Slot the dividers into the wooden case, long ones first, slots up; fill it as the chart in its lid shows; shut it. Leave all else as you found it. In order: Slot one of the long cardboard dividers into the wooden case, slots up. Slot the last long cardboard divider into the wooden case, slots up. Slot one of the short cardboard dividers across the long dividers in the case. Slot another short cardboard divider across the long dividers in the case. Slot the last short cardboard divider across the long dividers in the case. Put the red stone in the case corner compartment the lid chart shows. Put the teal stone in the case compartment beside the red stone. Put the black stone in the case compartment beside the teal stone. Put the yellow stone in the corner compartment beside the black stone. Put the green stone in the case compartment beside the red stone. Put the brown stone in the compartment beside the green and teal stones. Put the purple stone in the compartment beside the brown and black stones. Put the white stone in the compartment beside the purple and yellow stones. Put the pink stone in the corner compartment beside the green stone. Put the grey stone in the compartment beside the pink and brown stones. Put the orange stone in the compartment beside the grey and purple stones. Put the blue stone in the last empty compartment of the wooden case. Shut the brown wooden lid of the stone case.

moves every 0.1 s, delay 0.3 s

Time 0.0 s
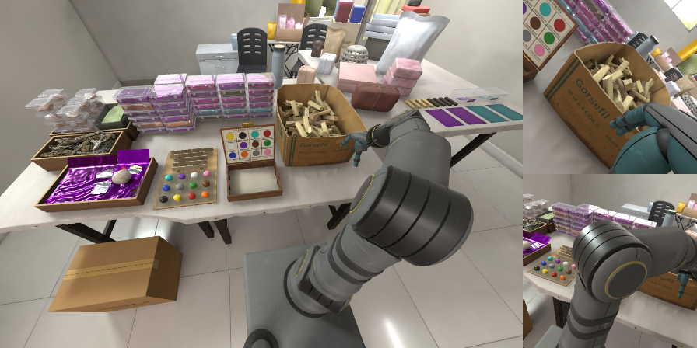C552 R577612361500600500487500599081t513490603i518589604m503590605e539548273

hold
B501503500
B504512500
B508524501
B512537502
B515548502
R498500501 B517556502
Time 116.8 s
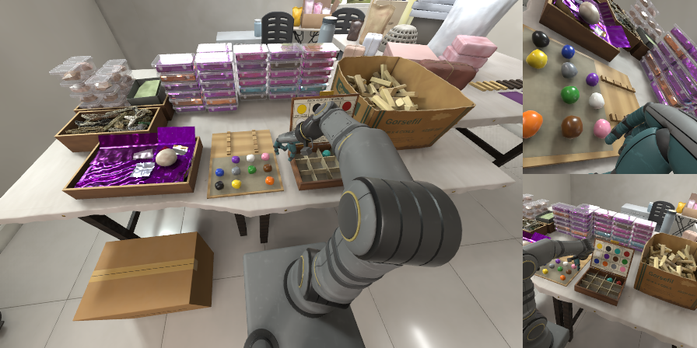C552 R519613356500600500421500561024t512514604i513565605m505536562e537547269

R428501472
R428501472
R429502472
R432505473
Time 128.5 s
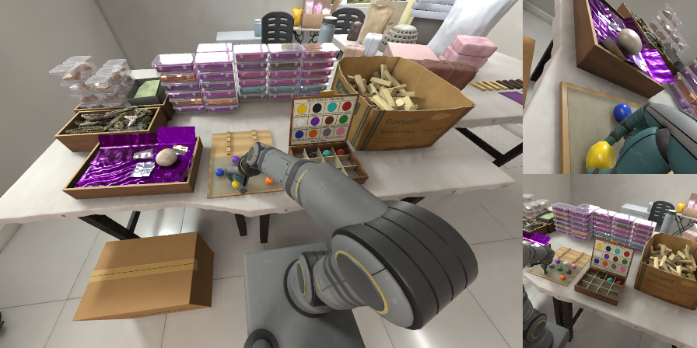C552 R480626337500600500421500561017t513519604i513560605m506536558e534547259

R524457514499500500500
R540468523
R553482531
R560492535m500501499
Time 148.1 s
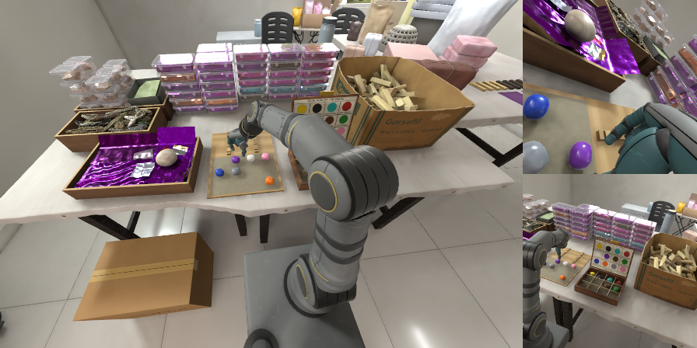C551 R477613369501600500421501561025t513513605i513565606m506537562e530546286

hold
hold
hold
hold
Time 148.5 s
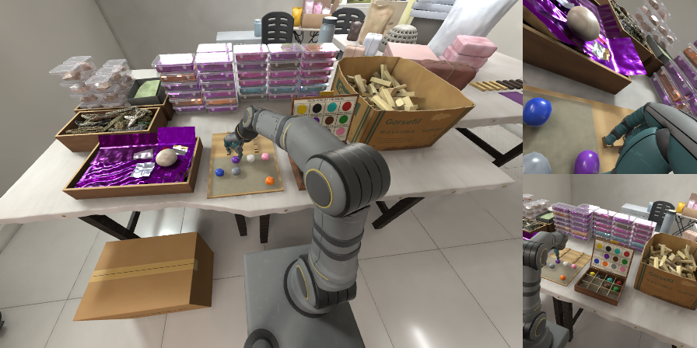C551 R474616369500600500421500561025t513513605i513565606m506537562e529547288

hold
R501499500
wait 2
R502508500
R502515500t500504500i500496500
R502520501t500506500i500494500
R501519500i500493500
R500513500t500506500i500493500
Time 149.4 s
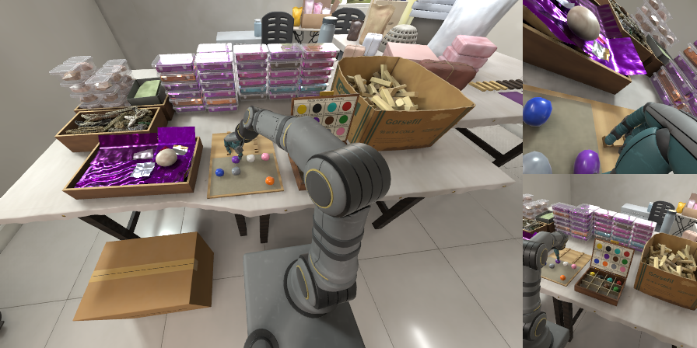C551 R475616369500600500421500561025t513513605i513565606m506537562e529547288

R500508500t500505500i500493500
Rt500503499i500495499
Rt501507498i501491497m500500499
Rt501509498i502489497m500500497
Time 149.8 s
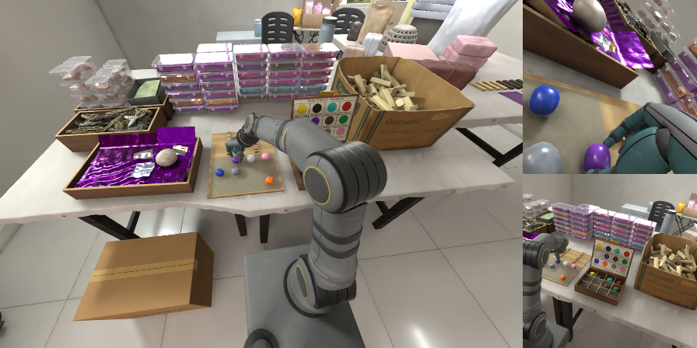C551 R475622369500600500421500561017t513518605i512559606m506537562e529547290

hold
R501500500i502490498m500500497
R501493499m500500497
R502482499
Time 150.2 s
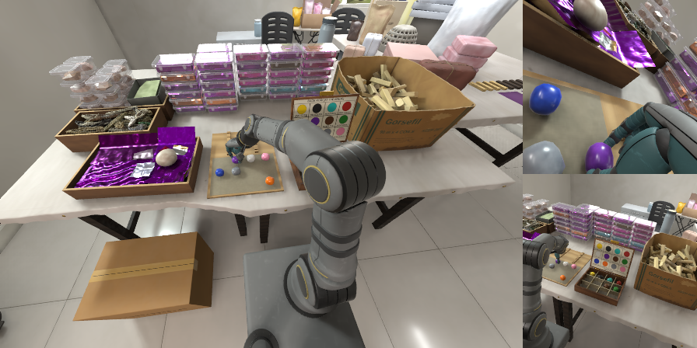C551 R475622370500600500421500561016t512518605i512558605m506537560e529548290

R507464499m500500497
R517452499
R537457497
R556471495i501491498m500500498
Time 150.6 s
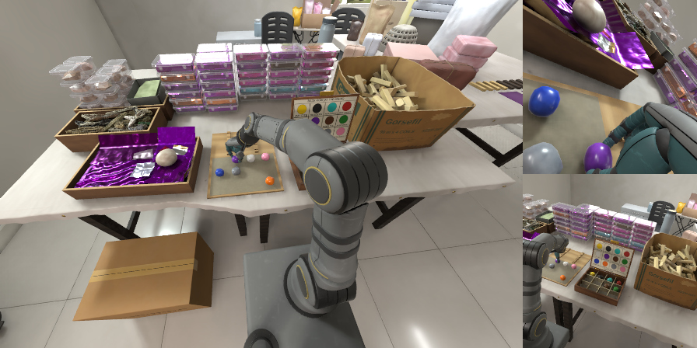C551 R475620369500600500421500561017t512518605i513558606m506537557e529547289

R571486494
R577495493
R580499493m500501499
R580500493
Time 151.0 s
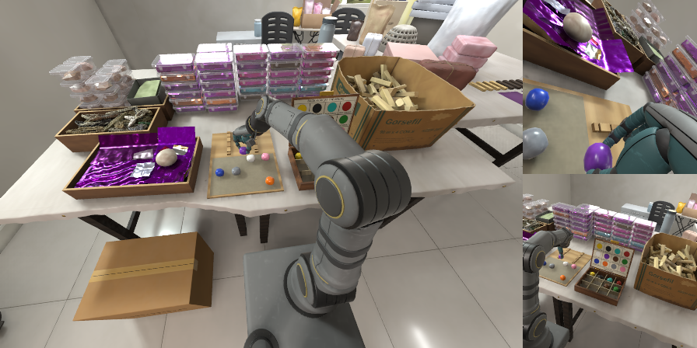C551 R483608369500600500421500561017t512518605i513558606m506537555e532545283

R580500493
R580500493
R580501493
R580501493
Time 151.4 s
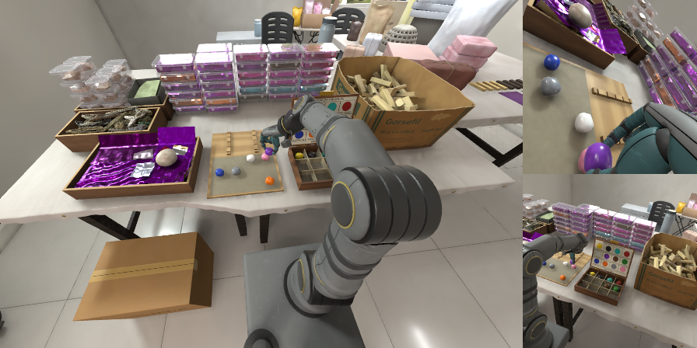C551 R507607367500600500421500561017t512518605i513558606m506538553e535544277

R579502493
R575504493
R559509494
R541513496
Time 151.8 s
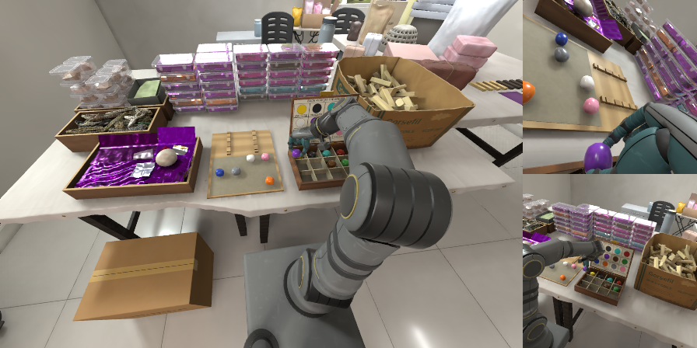C551 R535607364500600500421500561017t512518605i513558606m506538553e538544277

R522512498
hold
Rt502509498
hold
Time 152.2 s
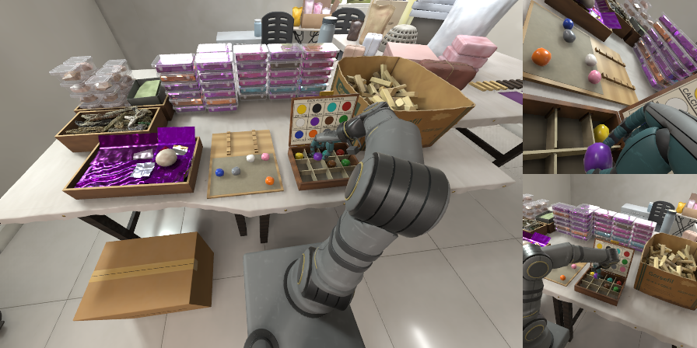C551 R553610363500600500421500561017t512518605i513558606m506538553e541545281

hold
hold
hold
R499500501
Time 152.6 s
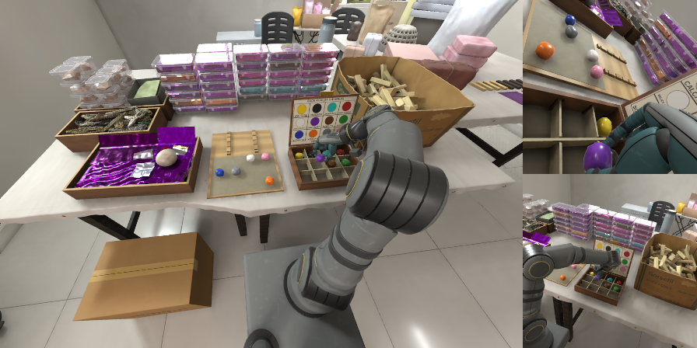C551 R554611362500600500421500561017t513518605i513558606m506538553e542545282

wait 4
R500507500
R500515500
R500524500
R500528500
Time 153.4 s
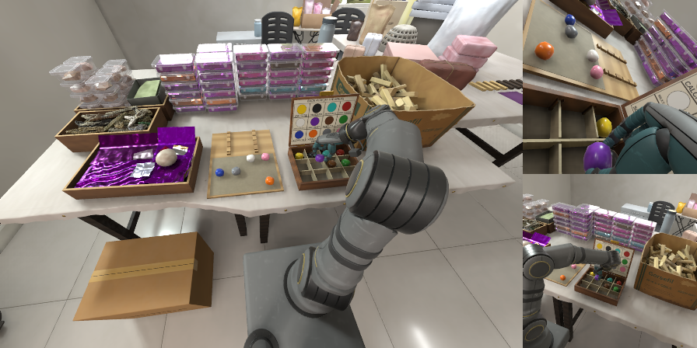C551 R554611363500600500421500561017t514518604i513558606m506538553e542545282

R500526500
R500522500t500507499i500493499
R500514501t500502500i500498500
Rt500499500i500501500
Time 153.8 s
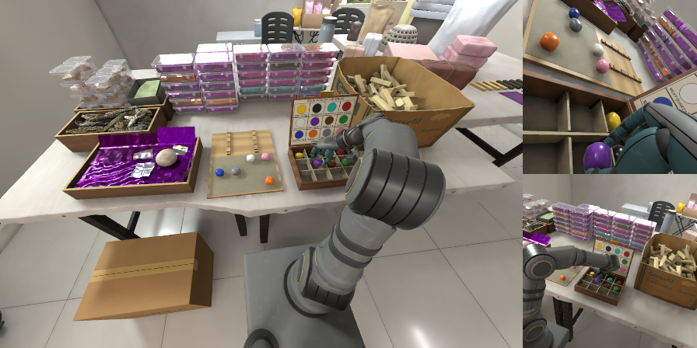C551 R554618363500600500421500561017t514518604i513558606m506538553e542546283

R500504500t500499500
Rt500499500i500501500
hold
hold
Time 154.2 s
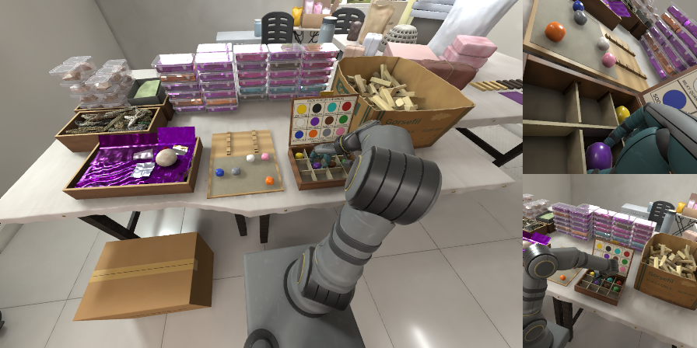C551 R554623363500600500421500561019t514517605i513559606m506538553e543546285

Ri501500500
hold
R500495501
R501487501i500499499
R497473501t501495499i500505499m500500501
R490457502t500496500m500499504
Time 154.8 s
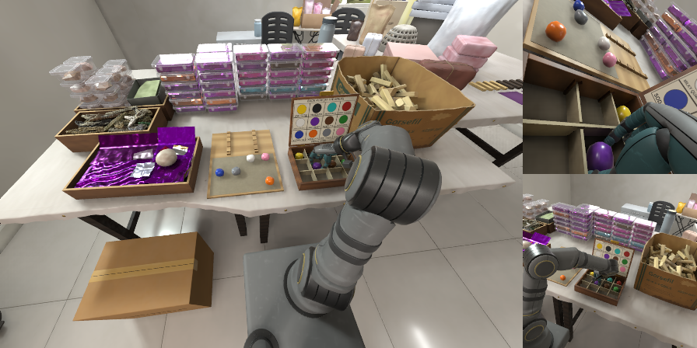C551 R554623363500600500421500561020t513516605i513560606m506538553e543546285

R474455504t499498500m500500505
R454466506i499502500m499500505
R437482509m499500505
R426494510
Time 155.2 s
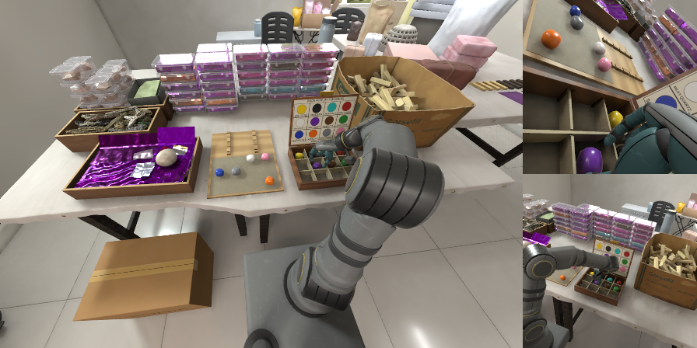C551 R553617363500600500421500561025t514513604i513564605m506538554e542545283

R422499511m500499503
R421501511
R421502511
R421502511
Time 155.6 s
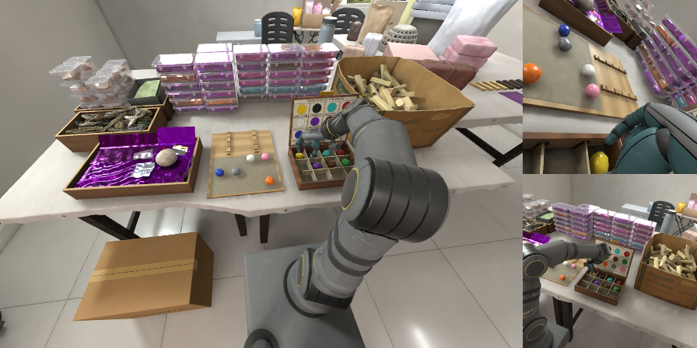C551 R540609365500600500421500561026t513513605i513565605m505537560e539544278

R422504511
R425508510
R438513508
R457519506
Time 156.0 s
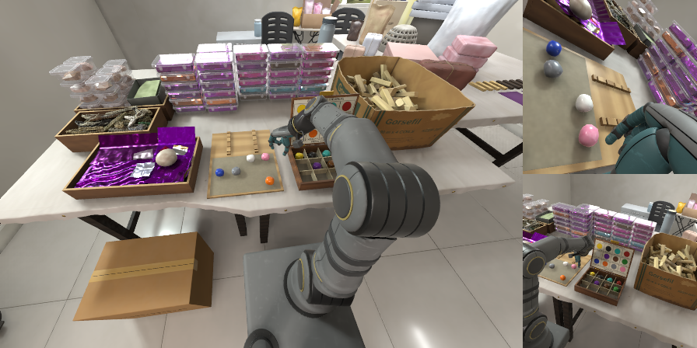C551 R513609368501600500421501561025t513513605i512565605m505536562e536544279

R476518503
R490513502
hold
hold
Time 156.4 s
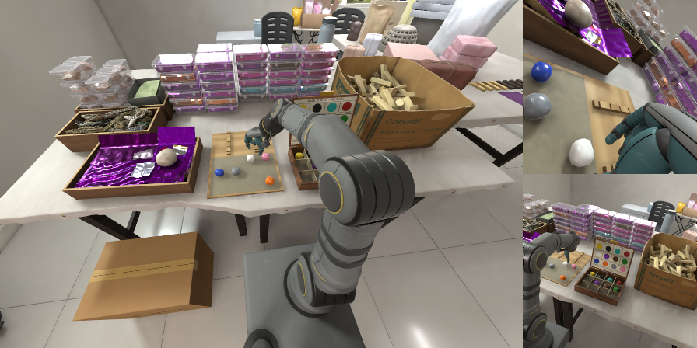C551 R494612371501600500421501561025t513513605i512565605m505536562e533545284

hold
hold
hold
hold
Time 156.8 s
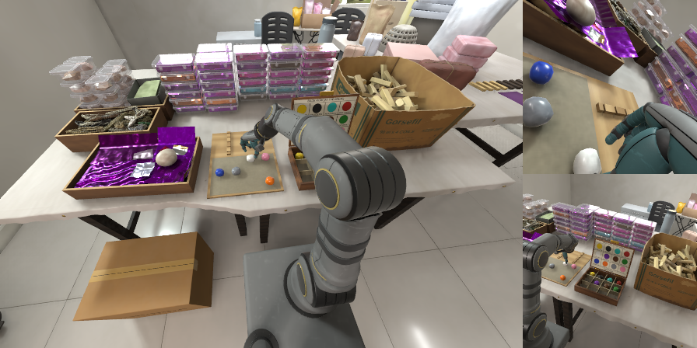C551 R489616371500600500421500561025t513513605i512565605m505536562e532546286

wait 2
R501508500
R501515500t500503500i500497500
R501520501t500505500i500495500
R501520501t500505500
R501514501t500505500i500496500
Rt500504500i500496500
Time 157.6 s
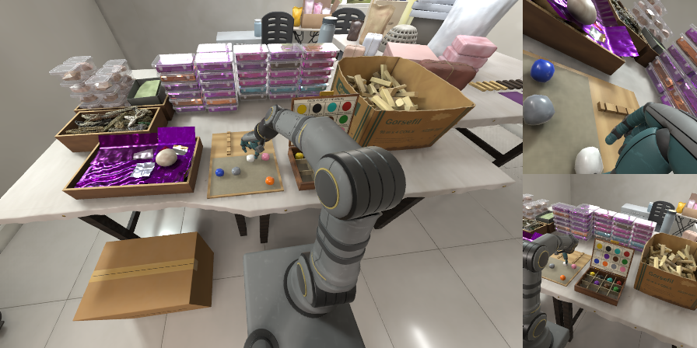C551 R490617371500600500421500561024t513514605i512565605m505536562e532546286

Rt500500499i501500500
R500501500t500504499i501496499m500500499
Rt500508498i501492498m500500497
hold
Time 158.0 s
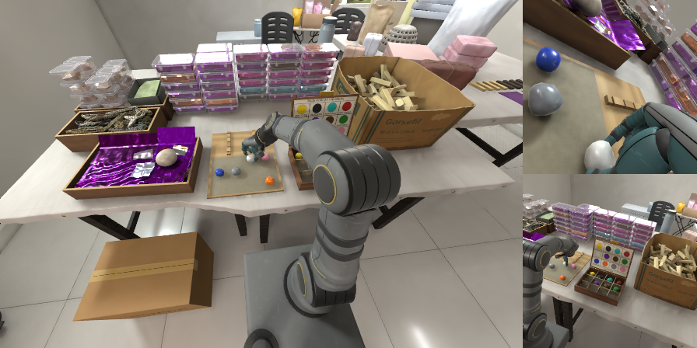C551 R490622372500600500421500561018t513518605i512561605m505536562e532547288

Rm500500497
Rm500500497
R500496500t501507499
R500488500m500500497
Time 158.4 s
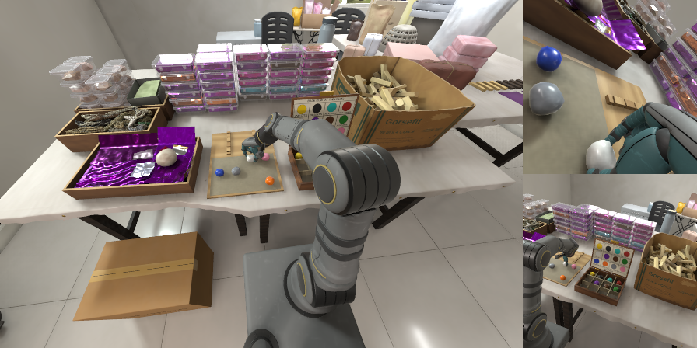C551 R490623371500600500421500561017t513519604i513560605m505536560e532547288

R503474499
R508457498
R523453496m500500498
R542463492
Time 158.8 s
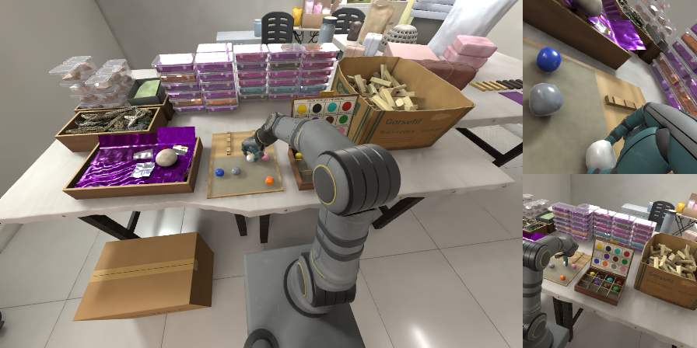C551 R490622371500600500421500561017t513519604i513560605m505536557e532547288

R560478488
R570491485m500501499
R574497484
R575500484
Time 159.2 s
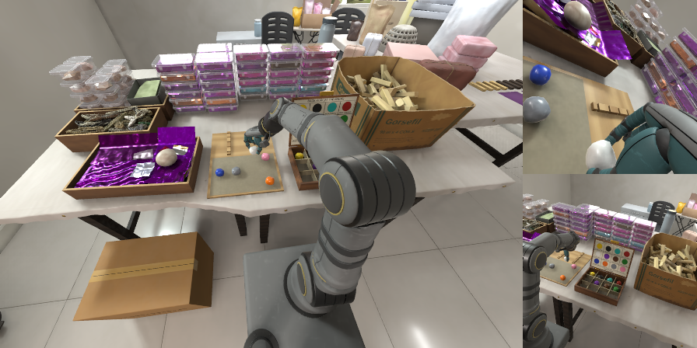C551 R495609370500600500421500561017t513519604i513560605m505537554e534545282

R574501484
R573503484
R563506487
R546512490
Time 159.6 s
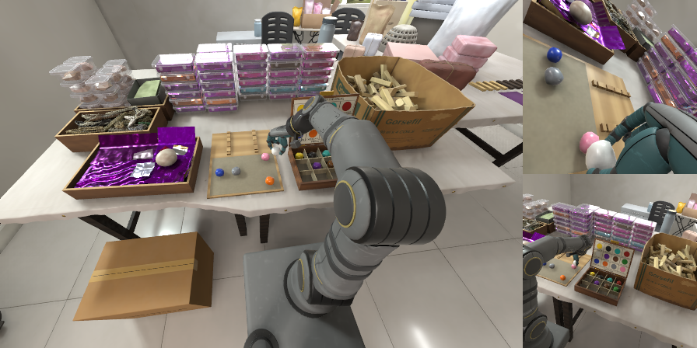C551 R517607366500600500421500561017t513519604i513560605m505537553e536544276

R528514494
hold
hold
hold
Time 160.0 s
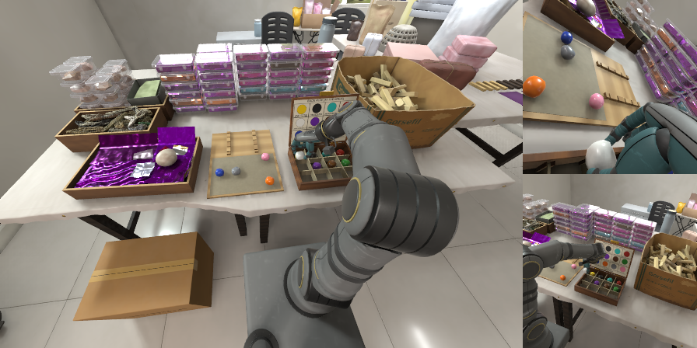C551 R537609361500600500421500561017t513519604i513560605m505537553e538544275

hold
hold
R500507501
R500514502500499500500
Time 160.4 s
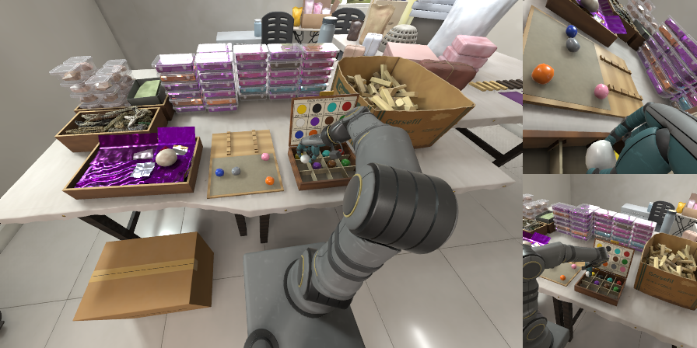C551 R540611361500600500421500561017t513519604i513560605m505537553e539544276

R500522501
R500525501
R500524500
R500520500t501505499i500495499
R500514500t500502500i500498500
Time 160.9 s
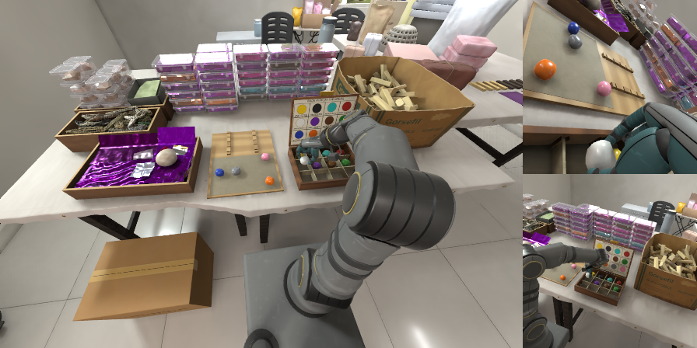C551 R540615361500600500420500560017t513519604i513560605m505537553e539544277

R500508501t500499500i500501500
Rt500499500i500501500
Rt500499500i500502500
hold
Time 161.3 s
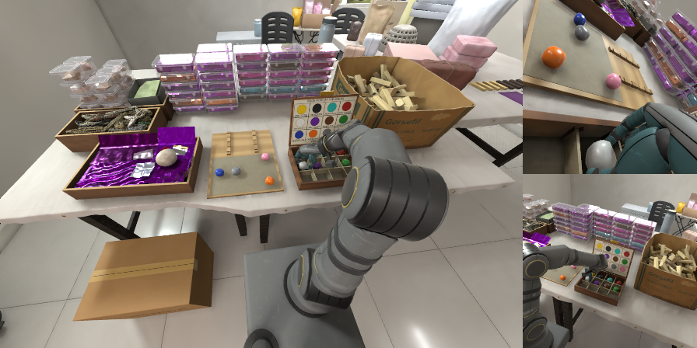C551 R540622361500600500420500560018t513519604i513560605m505537553e539544279

hold
R500493500
R499483500t500499500i500504500
R494467502t500498500i500505500
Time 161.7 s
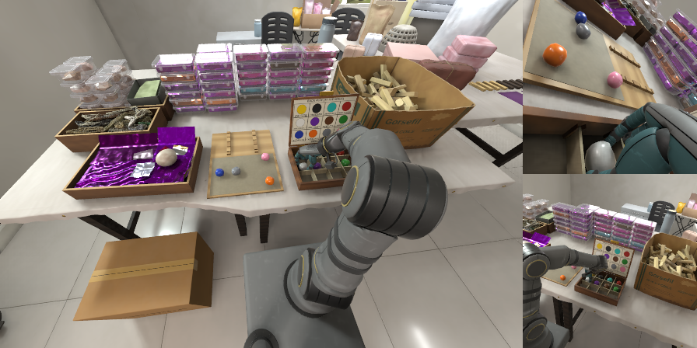C551 R540622361500600500420500560019t513517604i513560605m505537553e539545280

R485456505m500500501
R468462512t500498500i500501500m500499504
R451475518m500500505
R437490523m500500505
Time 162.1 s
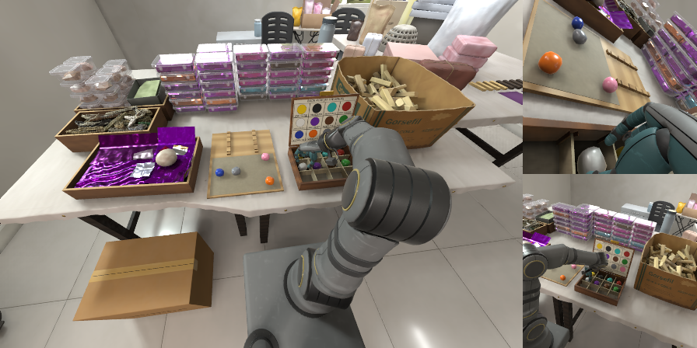C551 R539617361500600500420500560023t513516604i513564605m505537553e539544278

R432499525t500499500m500500505
R432506524
R437512522m500500503
R453517517
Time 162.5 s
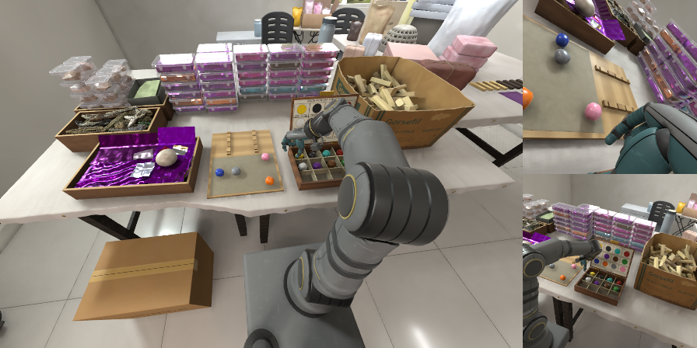C551 R525609366500600500420501560024t513514604i513565605m505537559e537544277

R471520510
R486516505
hold
hold
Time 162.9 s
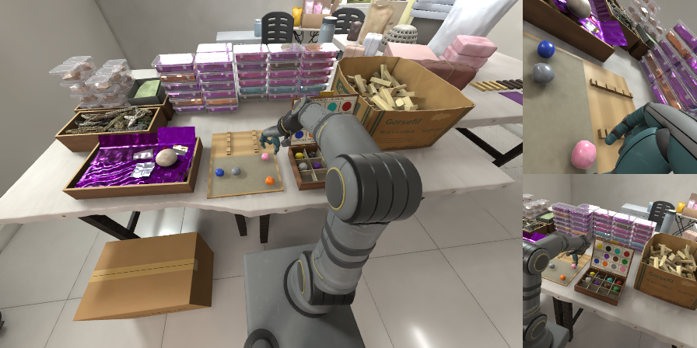C551 R507613372501600500420501560024t513514604i513565605m505537562e535545283

hold
hold
R501508501
R501515501t500503500i500498500
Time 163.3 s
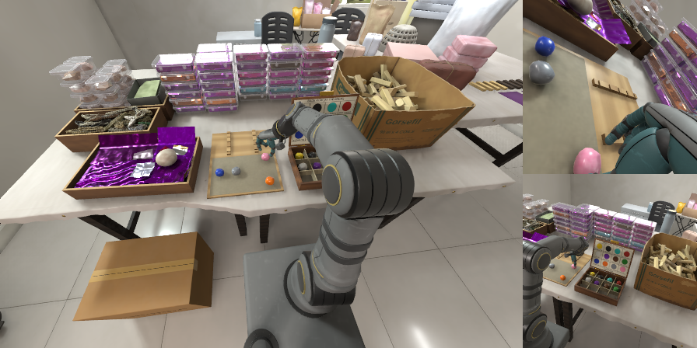C551 R504616373500600500420500560024t513514604i513565605m505537562e535546286

R501520501t500505500i500496500
R501519501t500505500
R500514500t500505500i500496501
Rt500504500
R500503500t500501500i500499500
